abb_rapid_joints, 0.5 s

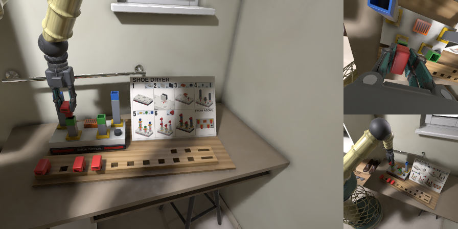R joints 129 9 39 113 -58 -42 43, 630 31 227, 0 0 -100, 49 -87 0, 31. Torso joints 711. Camera 72 -561 633, 83 24 -51, 32 -95 6
MoveAbsJ [128.5,9.0,39.5,112.9,-58.4,-42.2,42.5], vmax, fine, tool0;
g_MoveTo 31.2;
Set_torso [711.5];

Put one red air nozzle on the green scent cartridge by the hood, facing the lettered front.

MoveAbsJ [128.3,8.7,39.1,112.8,-58.6,-41.6,43.1], vmax, fine, tool0;
g_MoveTo 23.5;
